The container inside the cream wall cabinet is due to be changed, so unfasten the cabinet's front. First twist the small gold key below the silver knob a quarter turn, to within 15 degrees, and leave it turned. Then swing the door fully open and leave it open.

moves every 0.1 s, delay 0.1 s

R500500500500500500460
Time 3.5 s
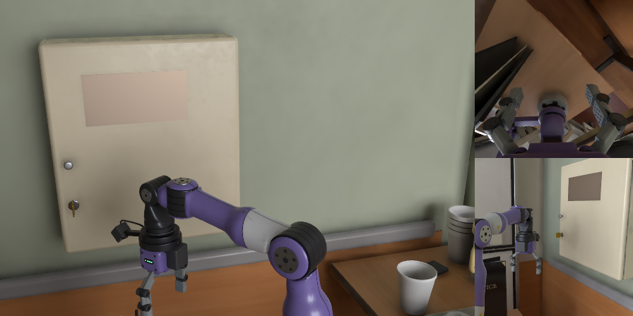C518 R468626437500600500550500587082

R494498505503502504460
R484495514506504509460
R478493520509506512500
R477493521510506514464
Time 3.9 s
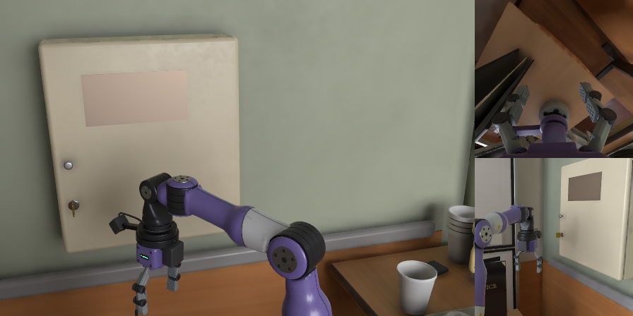C518 R463624441491599506553499584060

R478492521511507513500
R478491521511507513500
R478490521512507512500
R479490521512508512500
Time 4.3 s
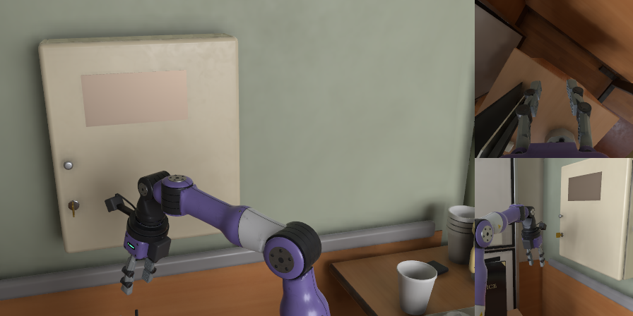C518 R452620452472593526564497577036

R479490521512508512500
R480490520512508511500
R480491518512509511500
R480491517512509510500
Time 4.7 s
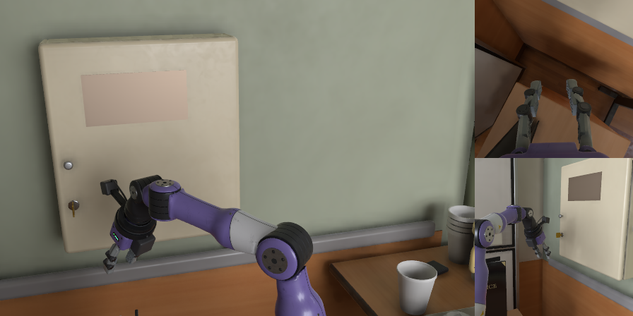C518 R444616460463582543572496569036

R481491516513509510500
R482492514513509509500
R483492511513509509500
R485492510513509509500
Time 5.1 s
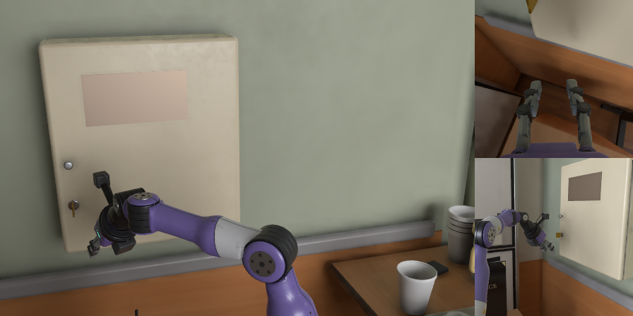C518 R435612467460565565583496556036

R486493508513509508500
R487494506514509508500
R488494505514508508500
R490494504514508508500
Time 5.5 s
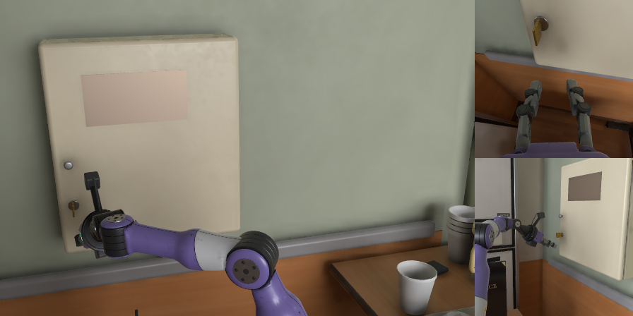C518 R430610470462547580589496545036

R491493502514508507500
R492493500515507506500
R493494498515506506500
R494494497515506506500
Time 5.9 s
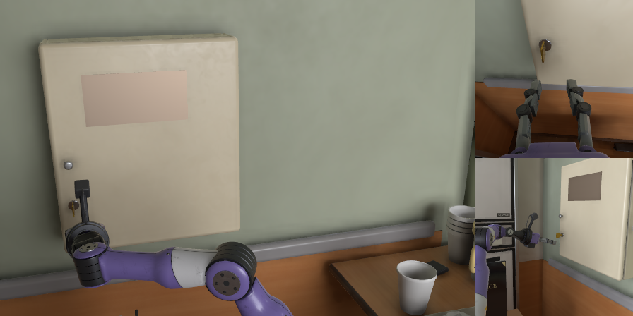C518 R426607470468524592594497533036

R496495497512504505500
hold
hold
hold
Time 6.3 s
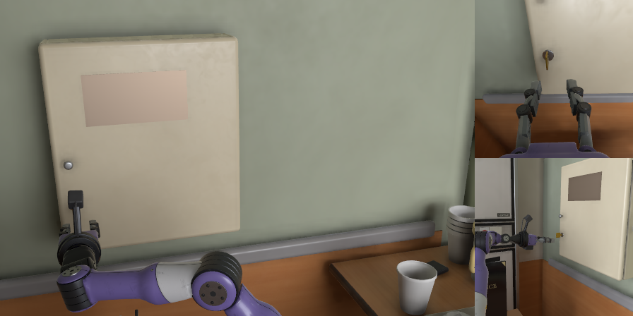C518 R425605469472510595596498529036

R492493512504501501500
R485488523507502503500
R487491524506502503500
R492495519504501502500
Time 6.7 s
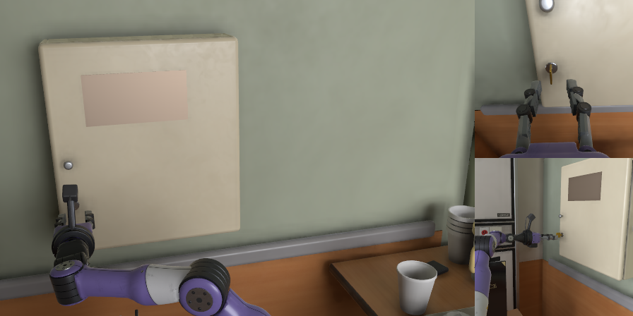C518 R420602476474503596596499526036

R495498515502500501500
R497500511501499501464
R498500507
hold
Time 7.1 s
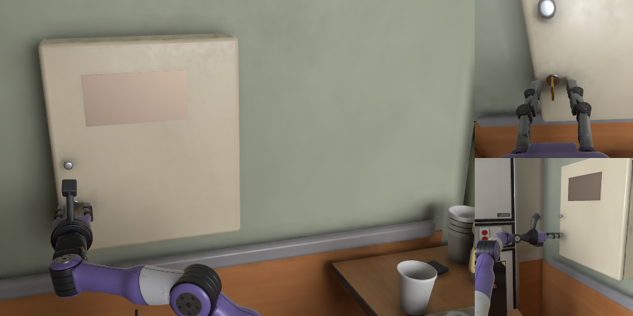C518 R419601482474500596596500526036

hold
R500500500
hold
hold
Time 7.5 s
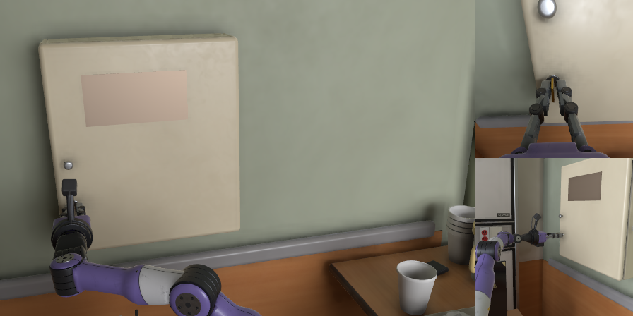C518 R418601482473500596596500527003

hold
hold
R501500500494501521500
R501500500489501542500
R501500501487501549500
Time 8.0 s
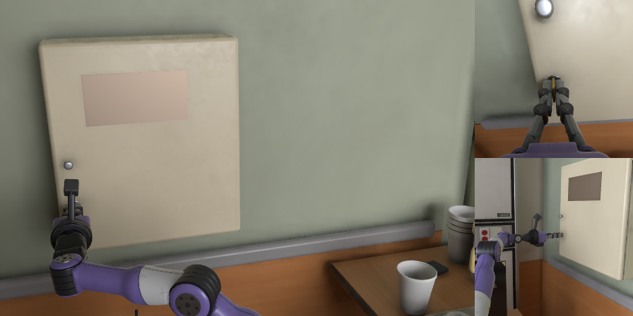C518 R418601482473500596596513526003

R501500501486500550500
R501500500486500551500
R501500500486500551500
R501500501486500551500
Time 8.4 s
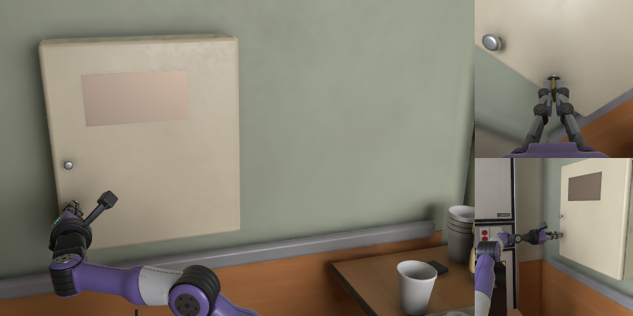C518 R418601482474500596559579516003

R501500501487500547500
R501500500492500529500
R501500501497500511500
hold
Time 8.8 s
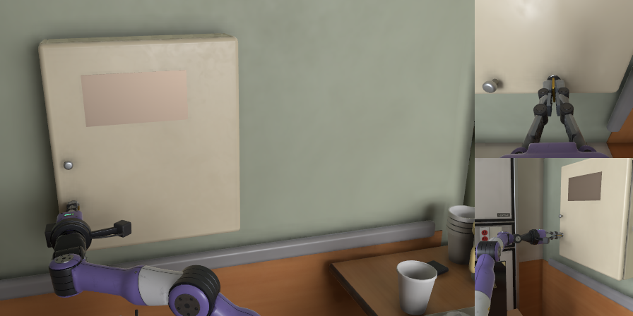C518 R418601482474500596502600501003

hold
R501500500500500501530
hold
hold
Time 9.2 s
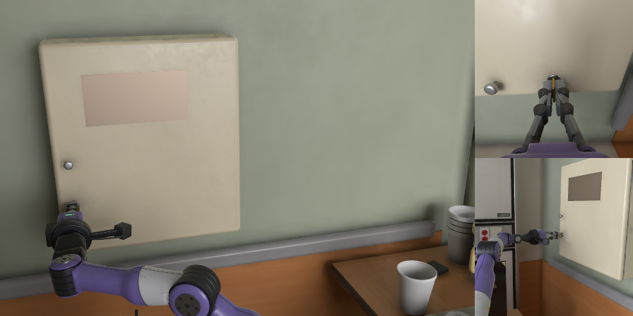C518 R418601482473499596500600501003

R501500501499501500500
hold
hold
R501500497500499501500
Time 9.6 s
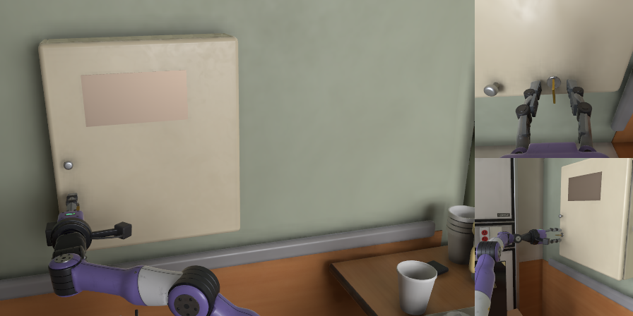C518 R418601482474500597500600500036

R504497483500498504500
R508491471499496508500
R507478477498495512500
R503464490498494516500
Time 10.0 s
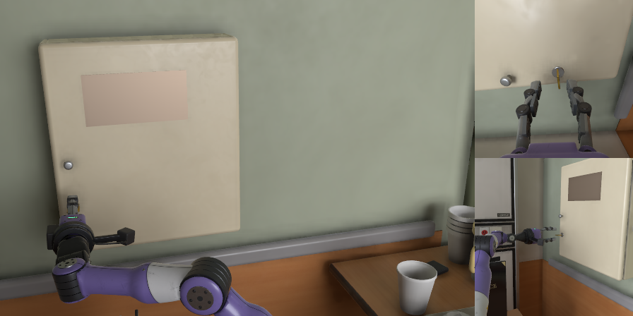C518 R421598474470499595491600499036

R501459503498493517500
R500461512499493516500
R497472518499494512500
R494485520500496507500
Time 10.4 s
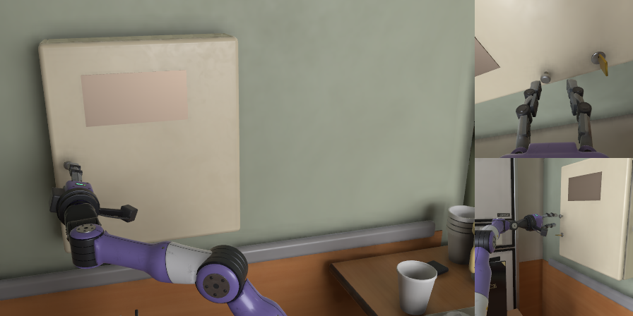C518 R421581476462493592468594494036

R493494517
R495498511500500501464
R497500506
R498500503
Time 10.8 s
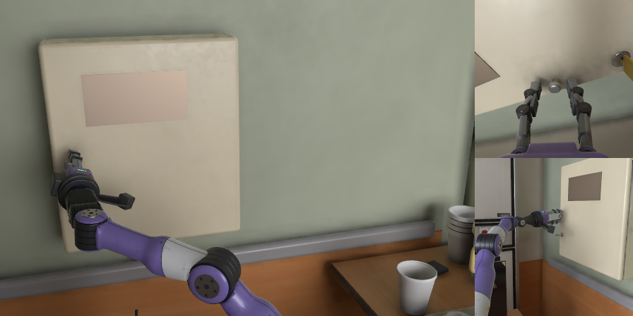C518 R418579483460492591464593493036

R499500501
hold
hold
hold
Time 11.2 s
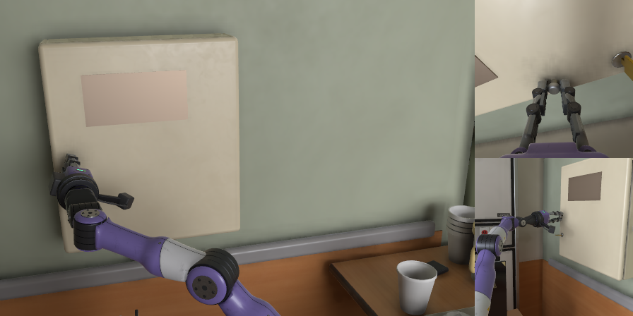C518 R418579483460492591464593493017

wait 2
R502500494499499500500
R505500486498497499500
R509500478497496499500
R512500472496494499500
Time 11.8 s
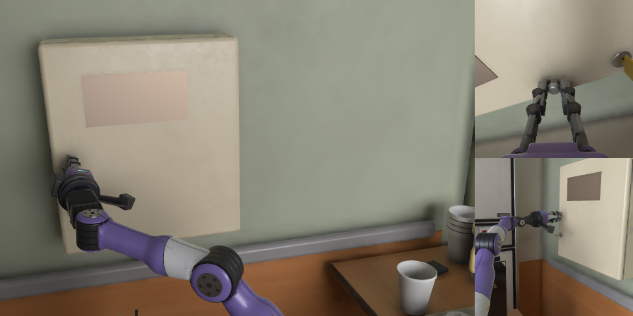C518 R419579481458493590464593491017

R517499466496492498500
R521499461497490498500
R526499460497489499500
R529500461498488499500
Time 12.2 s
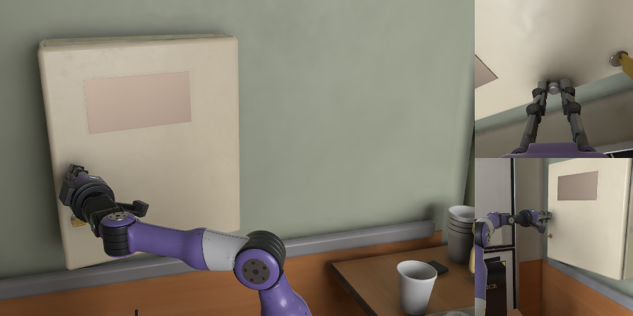C518 R428579463445498584468593482017

R531500463498487499500
R534500465498487499500
R536500467498487499500
R538500469498487499500
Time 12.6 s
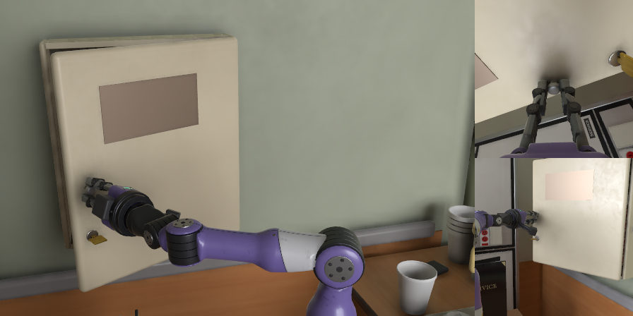C518 R440579448431500572473593474017

R540500472498488499500
R542500475498488499500
R543500477498489499500
R545500480498491498500
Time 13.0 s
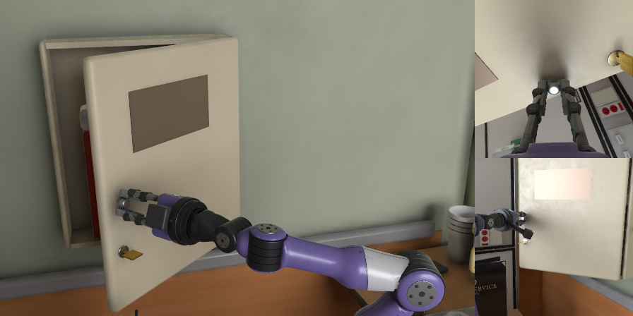C518 R458579435417502556481593467017

R546500483498492497500
R546500486498493497500
R547500489498494496500
R548500492499496494500
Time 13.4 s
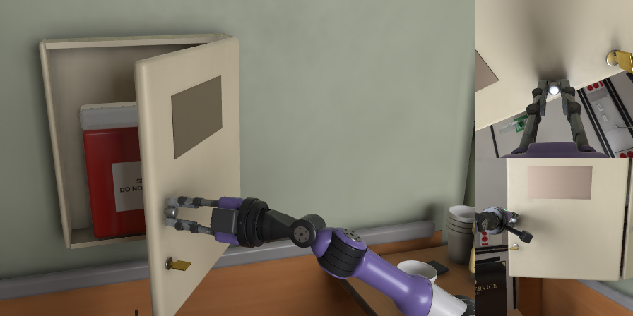C518 R479579426410507543489592463017

R549500495499499493500
R548500498499501493500
R541500501500503495500
R532500502500505496500
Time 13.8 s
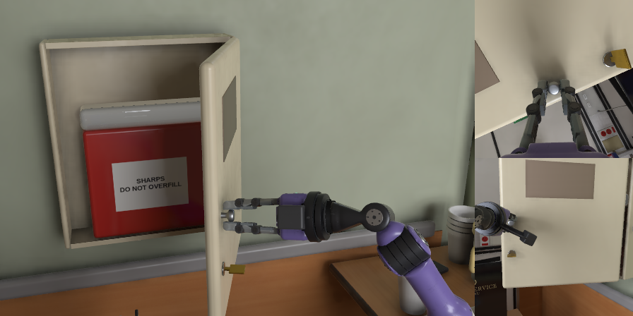C518 R501578423409517539500592461017

R524500503500506497500
R517500503500505498500
R512500503499504499500
R508500503499504500500
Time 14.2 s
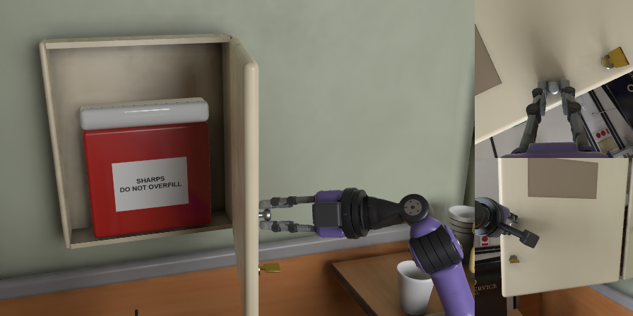C518 R512578424413521544502592462017

R505500502
hold
hold
R503500502500502500527
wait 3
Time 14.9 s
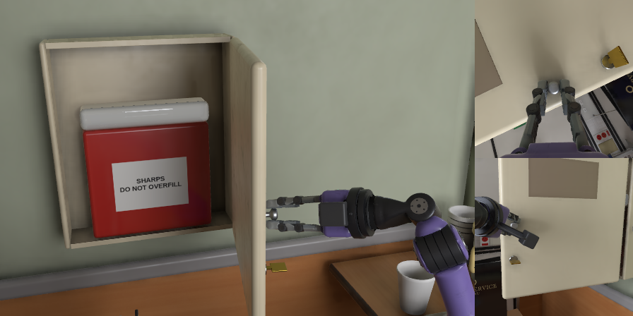C518 R514578424414521546502592461017

hold
hold
hold
hold
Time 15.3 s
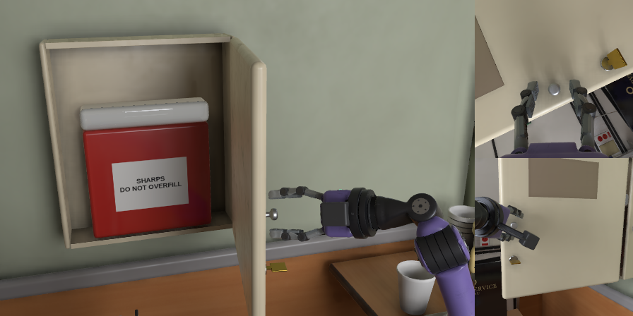C518 R515578424414521547501592461044

R507500499500502501500
R519499496499504503500
R529495494499506505500
R533490492500507506500
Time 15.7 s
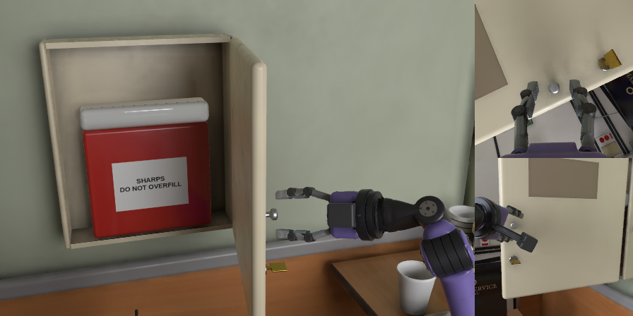C518 R519578423415520550498592460044

R526490493501506506500
R512495497
hold
R500500500
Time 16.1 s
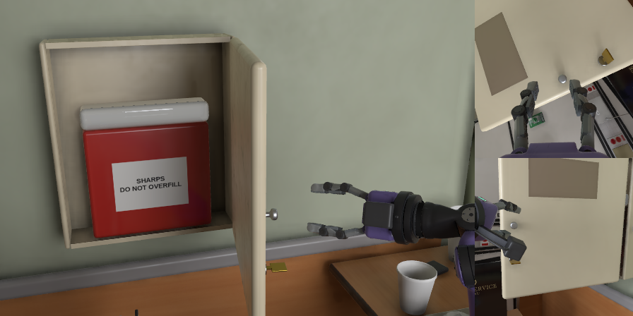C518 R529575421418513556488592462044

hold
hold
hold
hold
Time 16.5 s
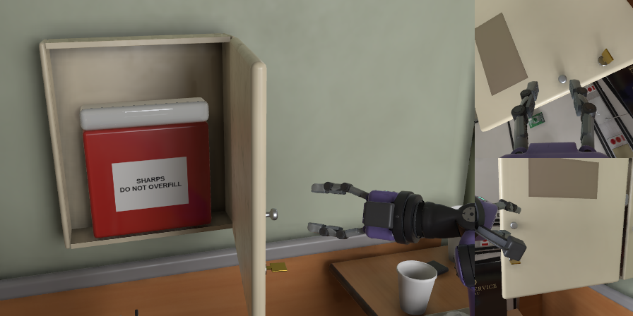C518 R529575421418513556488592461044

hold
hold
hold
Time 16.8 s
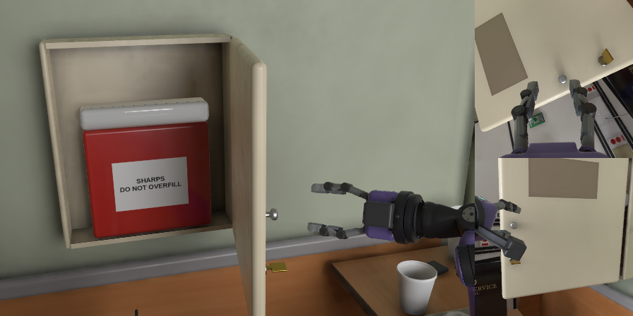C518 R529575421418513556488592461044

hold
hold
hold
hold
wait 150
done
